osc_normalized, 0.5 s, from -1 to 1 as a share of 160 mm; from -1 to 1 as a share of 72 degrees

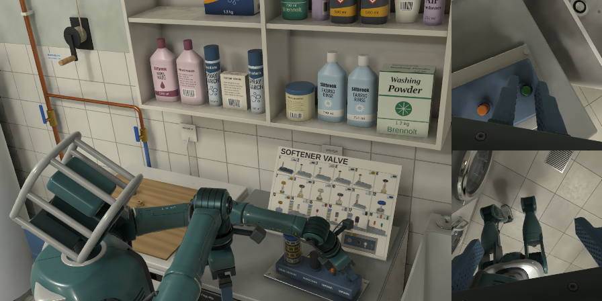R 311 -165 345, 0 0 -100, 0 -100 0, 110. L 710 93 78, 50 7 -86, 15 -99 0, 21. Base. Camera 212 -1007 1092, 14 88 -45, 98 -20 -9

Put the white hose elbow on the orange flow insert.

[0.000, 0.000, 0.000, 0.000, 0.000, 0.000, -1.00, -0.183, -0.015, 0.195, 0.000, 0.000, 0.003, 0.07, 0.000, 0.000, 0.000]
